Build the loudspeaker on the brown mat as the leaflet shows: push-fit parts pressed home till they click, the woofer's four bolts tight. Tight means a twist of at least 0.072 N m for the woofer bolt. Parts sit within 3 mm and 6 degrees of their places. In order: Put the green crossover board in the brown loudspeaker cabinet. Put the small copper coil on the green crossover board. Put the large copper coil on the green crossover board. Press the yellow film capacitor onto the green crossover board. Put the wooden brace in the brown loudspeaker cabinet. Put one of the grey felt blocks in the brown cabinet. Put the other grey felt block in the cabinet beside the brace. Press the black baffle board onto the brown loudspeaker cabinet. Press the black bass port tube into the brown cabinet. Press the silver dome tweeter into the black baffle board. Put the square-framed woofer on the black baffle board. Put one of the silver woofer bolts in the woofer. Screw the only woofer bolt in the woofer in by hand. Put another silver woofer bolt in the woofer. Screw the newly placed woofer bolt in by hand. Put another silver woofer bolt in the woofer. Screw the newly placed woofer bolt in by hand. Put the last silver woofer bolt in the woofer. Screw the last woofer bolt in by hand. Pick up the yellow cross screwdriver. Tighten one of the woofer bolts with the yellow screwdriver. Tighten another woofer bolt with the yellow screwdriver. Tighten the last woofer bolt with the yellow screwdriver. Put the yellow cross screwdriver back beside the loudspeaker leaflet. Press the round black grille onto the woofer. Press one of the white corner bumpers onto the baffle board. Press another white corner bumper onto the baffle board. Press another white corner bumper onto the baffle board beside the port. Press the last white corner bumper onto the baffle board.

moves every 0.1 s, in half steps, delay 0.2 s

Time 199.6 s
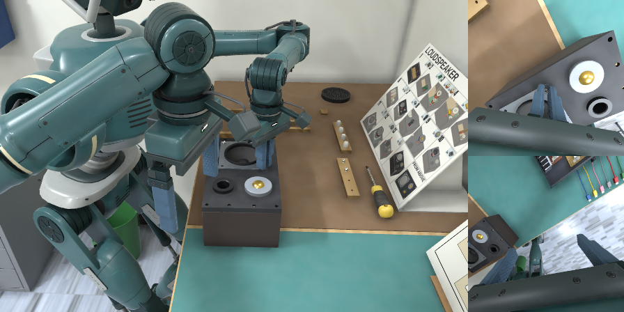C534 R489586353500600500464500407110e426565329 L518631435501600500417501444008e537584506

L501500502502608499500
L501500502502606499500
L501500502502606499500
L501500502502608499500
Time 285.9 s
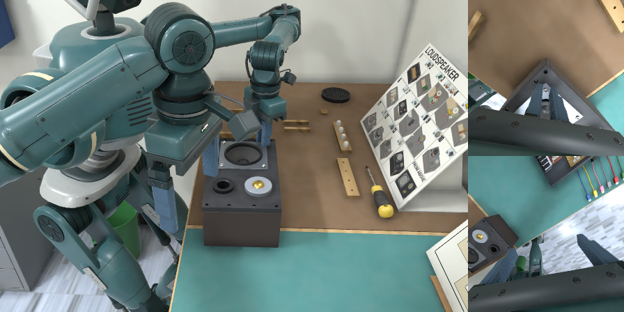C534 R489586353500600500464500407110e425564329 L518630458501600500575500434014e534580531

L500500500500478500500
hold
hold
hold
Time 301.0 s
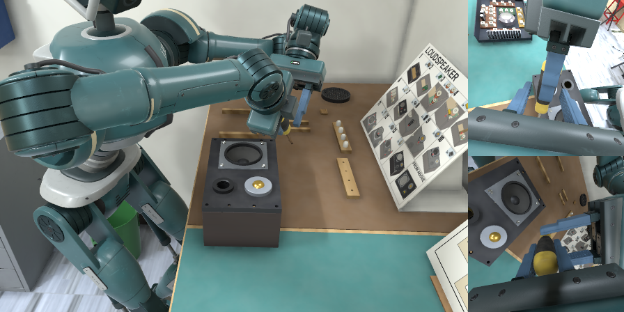C534 R526598425527574562530433567029e452548344 L525596427472571435409501541052e535598525

L526446561504500498500
L528452573511500495500
L527470587520500491500
L528488597527500487500
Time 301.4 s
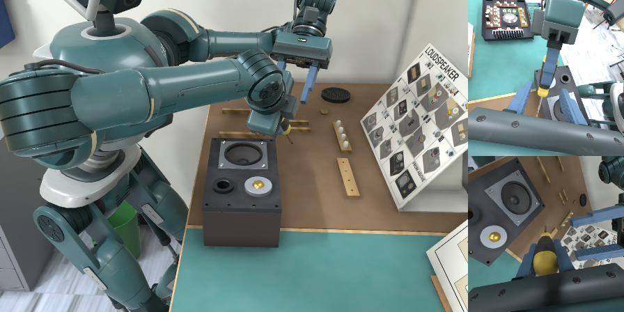C534 R526598425527574562530433567029e452548344 L530587438473574438409501541052e534592531

L529498604533500485500
L528504606535500486500e480458547
L529504608537500485500e473444555
L529504608538500482500e465440558
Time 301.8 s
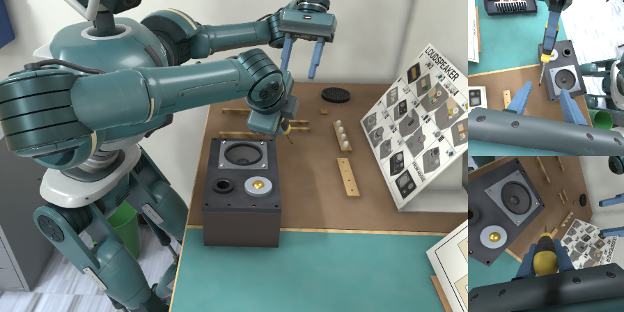C534 R526598425527574562530433567029e452549344 L536585463483589459409501541052e531584541

L529502608536500483500e465448552
L527502609537500485500e461454549
L527502604534500484500e459458545
L525500590531500486500e459456539
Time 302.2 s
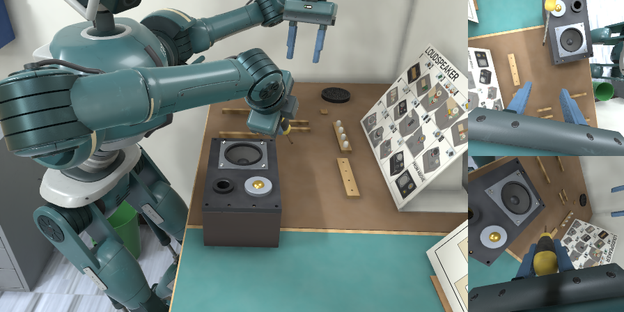C534 R526598425527574562530433568029e452548344 L541586484492598481409501541052e523573553

L518500567524500489500e464458528
L511500541514500493500e475474518
L504500518
hold
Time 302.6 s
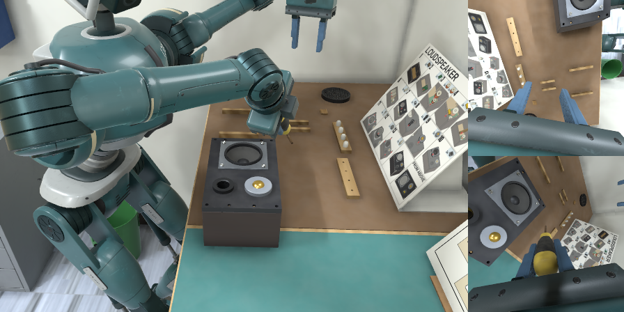C534 R526598425527574562530433567029e452548344 L545586499500600498409501541052e515565559

hold
hold
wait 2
B498505500
B495513500
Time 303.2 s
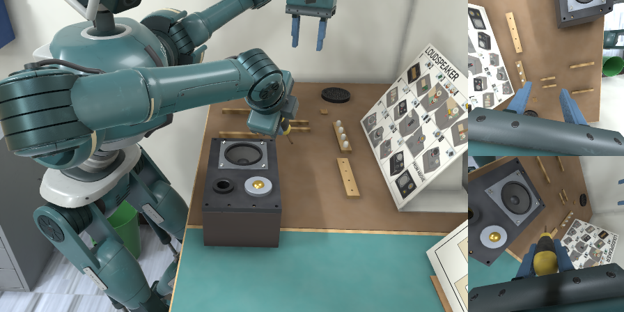C534 R526598425527574562530433568029e452548344 L545586500501600499409501541052e515565560

B492521500
B491526500
B491526500
B493521500
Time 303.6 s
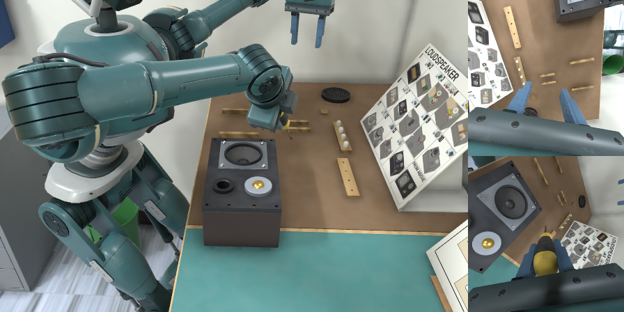C534 R526598433527574562530433567029e452548353 L546586508501600499409501541052e515565568

B496513500
hold
hold
hold
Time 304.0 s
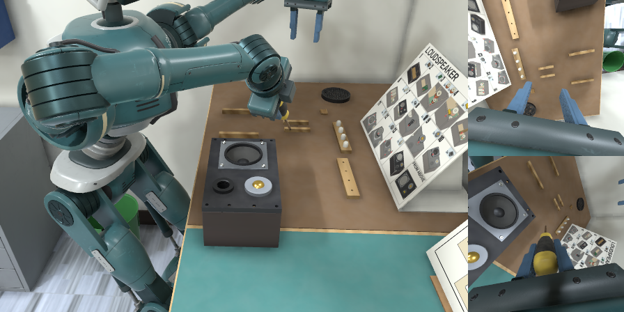C534 R526598440527574561530433568029e453548360 L546586515501600499409501541052e515565575

hold
hold
hold
hold
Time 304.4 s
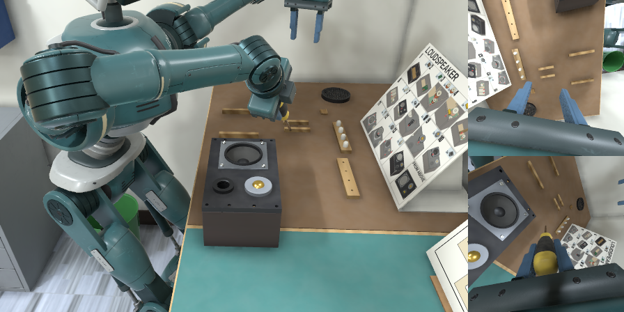C534 R526598440527574562530433567029e453548359 L546586515501600499409501541052e515565574

R493498503489480485500
R486494507477460471500
R479492512469442462500
R474492515461428454500
R474492515460420452500
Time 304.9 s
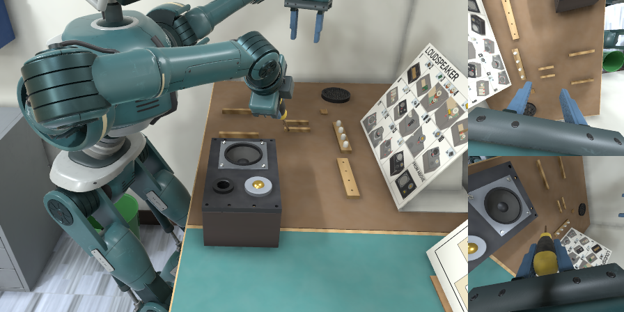C534 R524597441526577558506438579029e453548360 L546586515501600499409501541052e515565574

R473490513464418455500e512494512
R473490513465416459500
R474490515463414460500
R474490515465412463500
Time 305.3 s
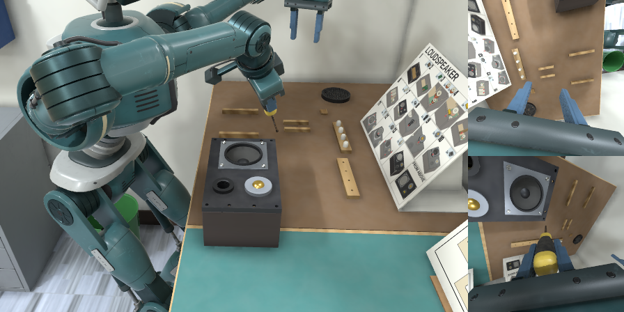C534 R518595444520586547434477571029e456547362 L546586515501600499409501541052e515565574

R473490513466410465500
R473488513468410469500e518494520
R472488515469408472500e520490524
R474488515470406474500e524496524
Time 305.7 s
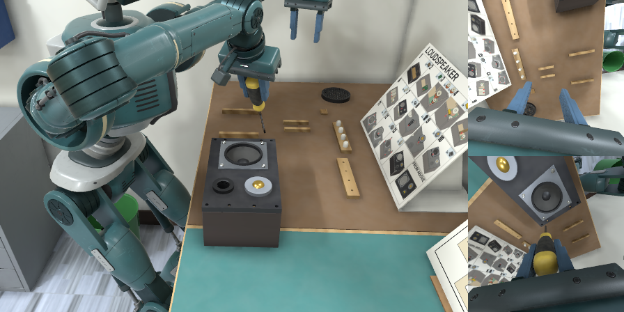C534 R513593447516592537403508523029e461547366 L546586515501600499409501541052e515565574

R475490512472404478500e526500523
R473490513474404481500e525500526
R473488513474402483500e527500529
R473488513476402487500e528500531
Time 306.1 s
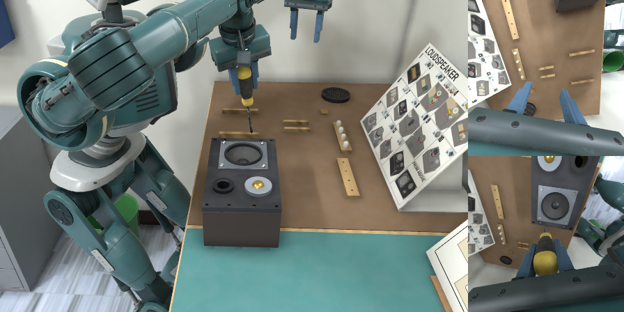C534 R507591450511596525415522451029e466546371 L546586515501600499409501541052e515565574

R473488513476402491500e529500533
R474488515478402495500e530502535
R475488514480402496500e530504535
R475494512482404500500e529508533
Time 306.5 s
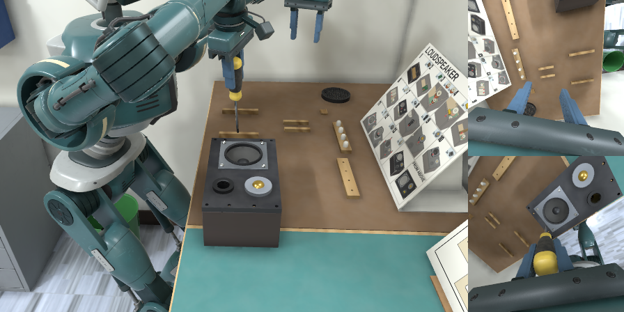C534 R500588454504599510482511402029e472546378 L546586515501600499409501541052e515565574

R476500511486414502500e527510529
R486518507490448502500
R495534503496480502500
R500528500500496500500
